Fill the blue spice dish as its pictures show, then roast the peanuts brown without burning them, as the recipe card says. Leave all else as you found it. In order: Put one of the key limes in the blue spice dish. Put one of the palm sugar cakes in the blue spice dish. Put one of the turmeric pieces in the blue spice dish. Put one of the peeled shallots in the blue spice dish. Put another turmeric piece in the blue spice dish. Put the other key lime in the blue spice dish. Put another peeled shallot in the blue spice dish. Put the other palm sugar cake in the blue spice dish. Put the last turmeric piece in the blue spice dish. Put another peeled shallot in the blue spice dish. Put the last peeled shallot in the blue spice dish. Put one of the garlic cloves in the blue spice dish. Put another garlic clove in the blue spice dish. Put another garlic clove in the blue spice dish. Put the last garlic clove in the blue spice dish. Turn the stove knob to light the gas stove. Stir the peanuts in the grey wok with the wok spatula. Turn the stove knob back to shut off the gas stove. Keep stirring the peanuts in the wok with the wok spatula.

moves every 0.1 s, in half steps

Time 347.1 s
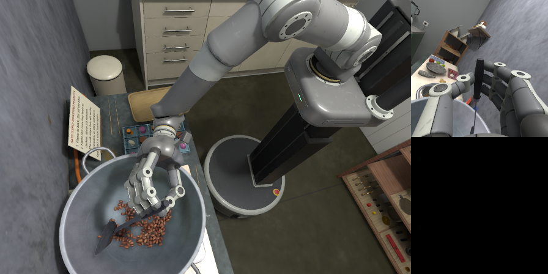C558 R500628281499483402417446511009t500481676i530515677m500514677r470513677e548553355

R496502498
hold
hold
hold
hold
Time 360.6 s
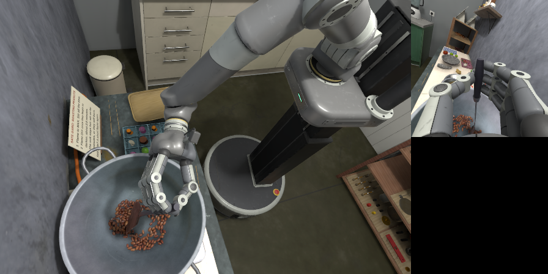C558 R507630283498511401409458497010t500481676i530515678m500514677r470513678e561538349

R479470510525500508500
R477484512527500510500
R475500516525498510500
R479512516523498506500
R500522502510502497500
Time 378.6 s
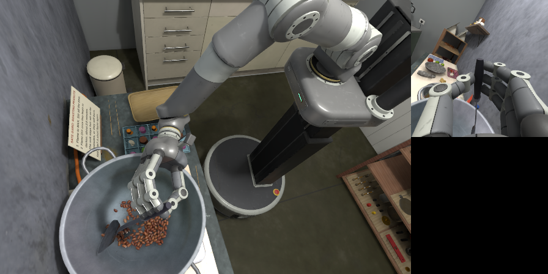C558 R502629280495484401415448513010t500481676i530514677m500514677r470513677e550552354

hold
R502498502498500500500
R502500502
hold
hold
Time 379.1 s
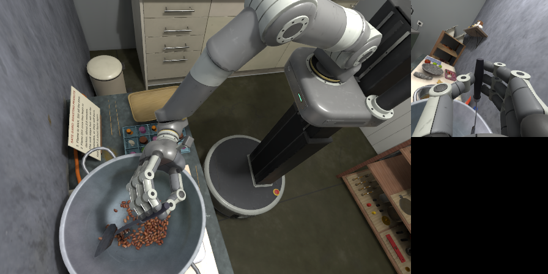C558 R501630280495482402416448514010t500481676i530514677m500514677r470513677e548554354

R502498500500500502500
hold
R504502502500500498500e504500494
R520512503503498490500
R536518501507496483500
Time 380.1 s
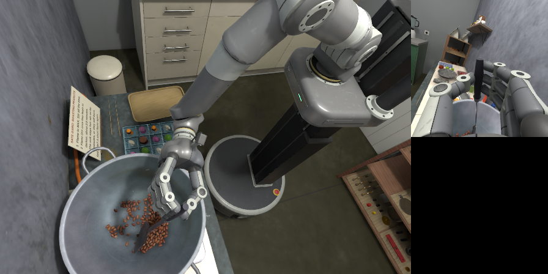C558 R514629281496491400406468506010t500481676i530514677m500514677r470513677e555544352

R528442496509498483500e548432503
R530448496509498481500e548436503
R532462496511498479500
R530480494511498481500
R520498495509498487500
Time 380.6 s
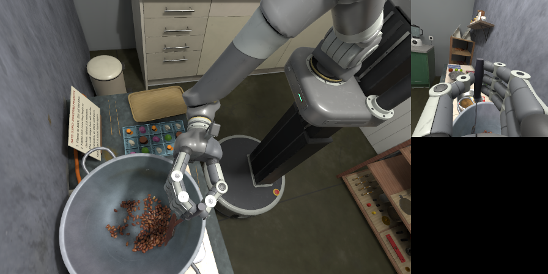C558 R522618279497501400401485503010t500481676i530514677m500514677r470513677e567528353

R496530500506500502500
R472550506505500514500
R462548507503500520500
R462534507504500522500e483536483
R467524508503500520500e489528485
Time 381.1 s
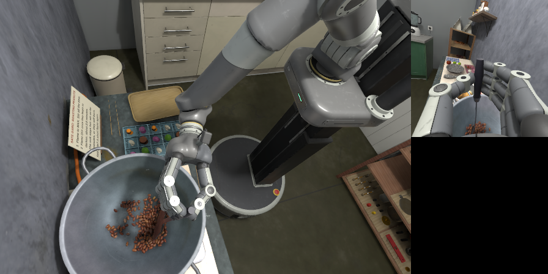C558 R516628280497506400403474501010t500481676i530514677m500514677r470513677e563535349

R465518509505500520500
R463512509505502520500
R467500508507502518500
R474478506515500513500
R480466507523500508500
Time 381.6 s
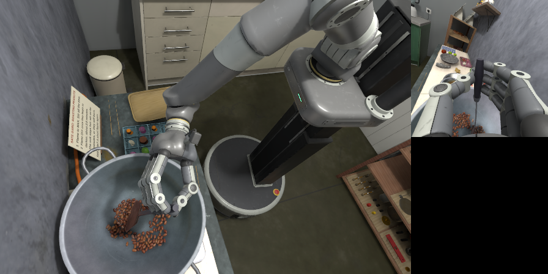C558 R507629282496513401409459499010t500481676i530514677m500514677r470513677e563537348

R483474511527500506500e547464481
R481490513529498506500
R477502514527498508500
R485512513520500505500
R508524501508502495500
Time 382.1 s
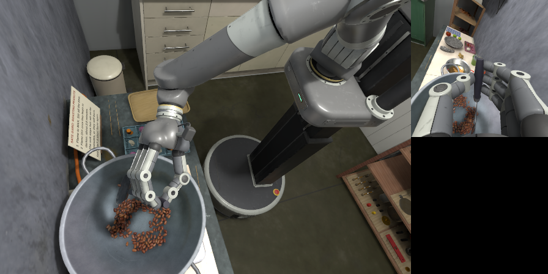C558 R502628286496535407411456487010t500481676i530514677m500514677r470513677e572531343

R527526488495504488500
R533516484487504487500
R533502486487504485500
R533492490489504485500e500496504
R533484490487504485500e502492506
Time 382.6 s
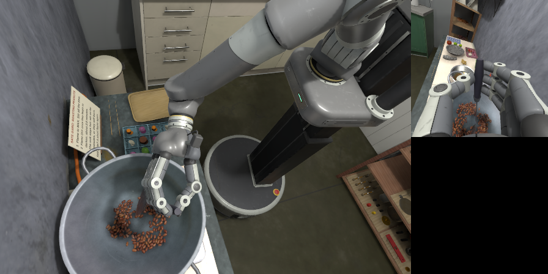C558 R510631282496527404406468494010t500481676i530514677m500514677r470513678e571532344

R529474490485502487500e501488514
R524466494483500489500
R520464497479500493500
R520468497476500496500
R520476497473500494500
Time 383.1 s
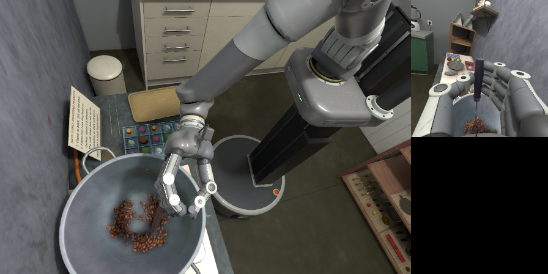C558 R517622280497510401403476501010t500481676i530514677m500514677r470513677e568529349

R520482499471500494500
R520482499471498494500
R520482497473498494500e465526519
R520488495473498494500e465532515
R516494495478498496500
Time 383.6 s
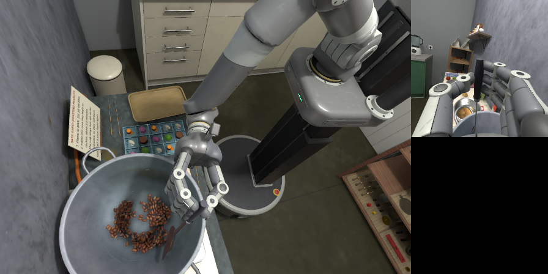C558 R523617279497484401402483506010t500481676i530514677m500514677r470513677e559535355

R508498499488498497500
hold
R502500500
hold
hold
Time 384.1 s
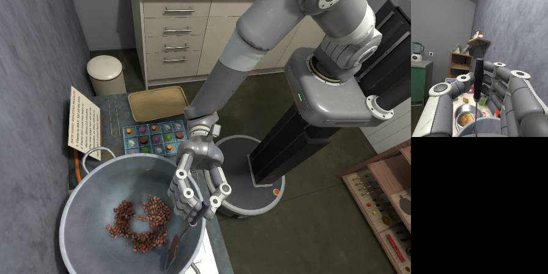C558 R523616279498479402401485506010t500481676i530514677m500514677r470513677e557537356

hold
hold
R486530501503504508500
R472558502507506514500
R464556503509506515500e488536477
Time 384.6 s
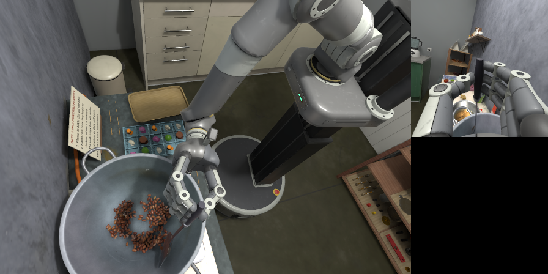C558 R520623279496482402402480507010t500481676i530514677m500514677r470513677e554542355

R464538507511506517500
R468526506511506519500
R467522508511504517500
R464516507511504517500
R464508507513504517500
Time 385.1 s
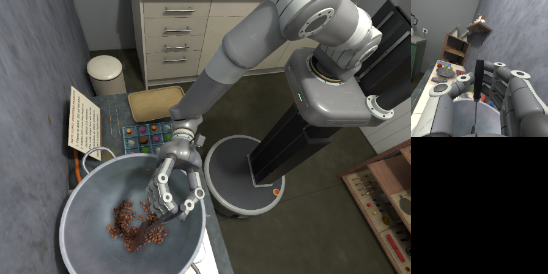C558 R510631281495491401408463508010t500481676i530514677m500514677r470513677e554547350

R470484506513504515500
R473464508513504513500e531466488
R471470508515502513500
R469488508517502513500
R467506508517502513500
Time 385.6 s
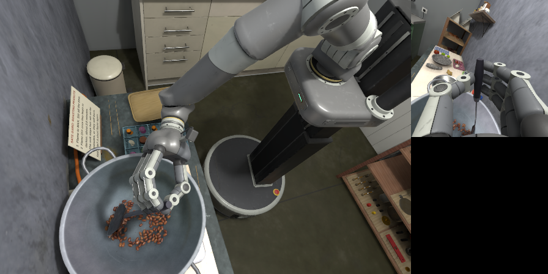C558 R502627283493504400413450504010t500481676i530514677m500514677r470513677e560541347

R471518508515500513500
R498526502506500502500
R526526496499502488500
R536514493497502482500e504500494
R538502493497500482500
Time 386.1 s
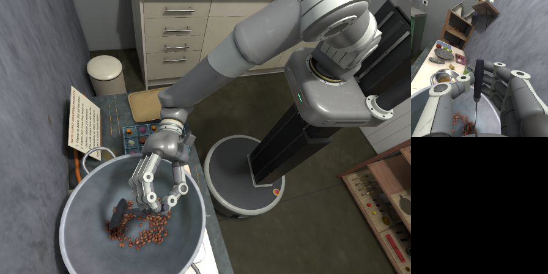C558 R503632283493509401412453502010t500481676i530514677m500514677r470513677e560542345

R538496493497500484500
R536492493497500484500
R534486494495498482500
R532480494497498482500i500486493m500484493r500485493
R528466494503500484500e530462502
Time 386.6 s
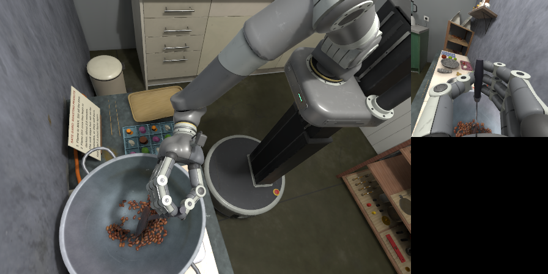C558 R512630281494507400405468503010t500481676i530514677m500514677r470514678e563537347

R524448494507500485500e548446501
R522452494513500485500
R522466496517500483500
R522470496519500483500
R522470494517502485500
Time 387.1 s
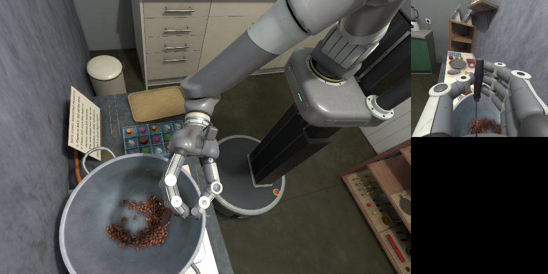C558 R519619279496521402401483501010t500481676i530515677m500514677r470513677e577523347

R522476496517502485500
R516490499515502487500
R498524500508500499500
R478554504501496514500e466544472
R466556506497494518500e456554471
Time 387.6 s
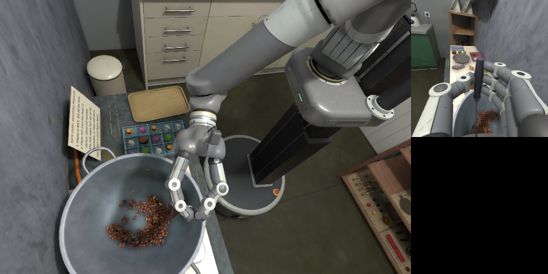C558 R520622279497530405401487499010t500481676i530515677m500514677r470513677e581522346

R465542509495496520500
R469528510495498520500
R469522512495498520500
R467516510495496520500
R467510508493498519500
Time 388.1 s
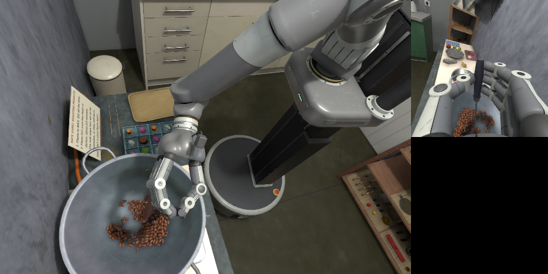C558 R510630281495525403405468497010t500481676i530515677m500514677r470513677e570532344

R476488506489498517500
R484470503481500513500
R488478501477500514500e467522516
R484498499475500514500e457540513
R482504497473500514500e451548518
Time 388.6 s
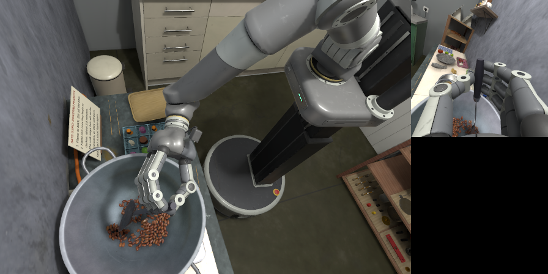C558 R505627282493506400411455503010t500481676i530515677m500514677r470513677e562538347

R482506497473502514500
R482512495473502514500
R483520493477502514500
R490516495487500509500
hold
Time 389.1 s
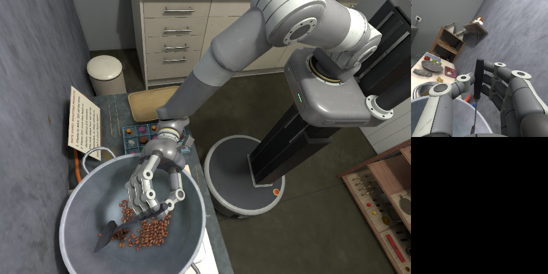C558 R500630280493484401416447514010t500481676i530515677m500514677r470513677e550552352

hold
hold
R498500500
hold
hold
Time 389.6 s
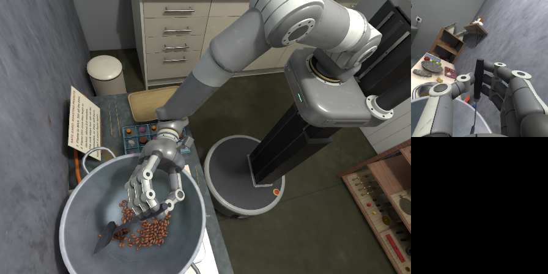C558 R500630280493484401416447514010t500481676i530515677m500514677r470513677e550552352

R516510503502500494500
R530518502503498486500
R536510501503496484500
R536498501505496484500
R536490499505496482500e519472491
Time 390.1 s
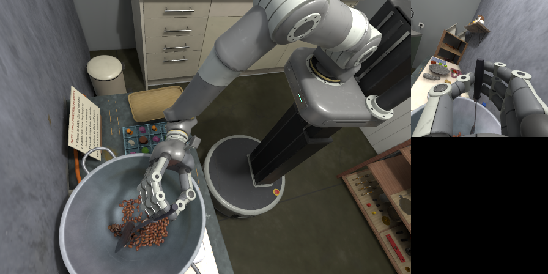C558 R507632281493487401411456512010t500481676i530515677m500514677r470513677e551549352

R534484498505496482500
R530470496505496484500
R526458498505496486500t500528486i500486495m500483493r500486494
R526454498507496483500
R528456496507498483500
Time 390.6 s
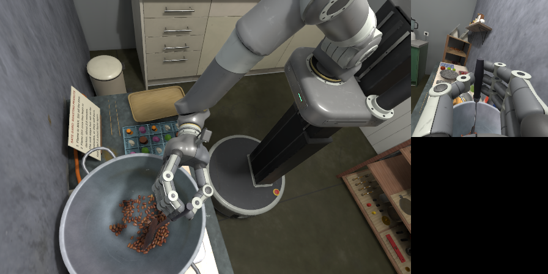C558 R516624280495494400404473506009t500481676i530515677m500514677r470513677e559537352

R530460494507498483500e544450499
R528466494509498483500
R525478492509498483500
R522494494507500485500
R500524500504500498500
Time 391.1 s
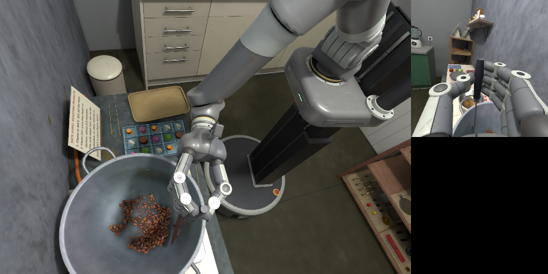C558 R523617278495503400401488504009t500481676i530515677m500514677r470513677e570526352

R480548503503500512500
R466550506503500518500
R467536508505500518500e483534483
R471526510505500518500
R471522508503500518500
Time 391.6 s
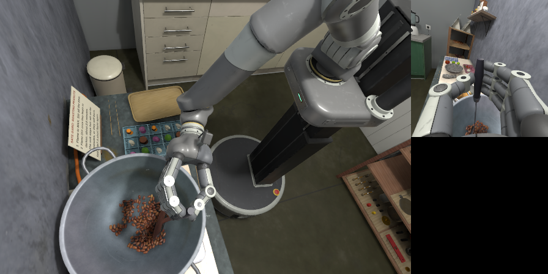C558 R516628280495506400403474503009t500481676i530515677m500514677r470513677e563535348

R466518506503500518500
R465512509505502518500
R471494508507502516500
R478478506511500513500
R480476507517500511500
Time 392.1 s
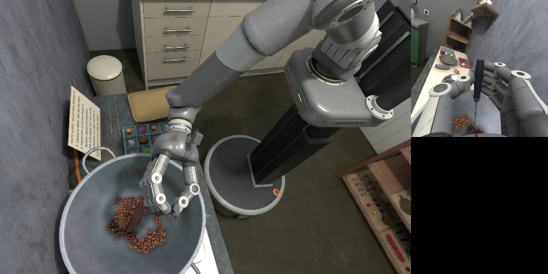C558 R507629282494511401408460501009t500481676i530515677m500514677r470513677e563537348

R480480507521500507500e539472481
R479484510525500506500
R479490512525498508500
R479500516523498508500
R483512515520500505500
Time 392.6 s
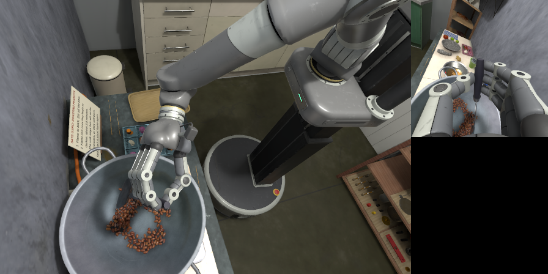C558 R502626285494531405412454490009t500481676i530515677m500514677r470513677e572531344

R504524502508502497500
R525528488495504488500
R535520483489504485500
R535504485487504485500e496502502
R533494488489504485500e500496504
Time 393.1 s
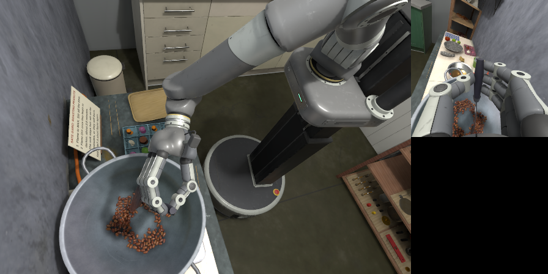C558 R507631283494529404407463494009t500481676i530515677m500514677r470513677e571532343

R535488487489502485500e501492508
R531478490487502487500e501488514
R528468494483502489500e499486518
R522462496479502491500
R518464497475500494500
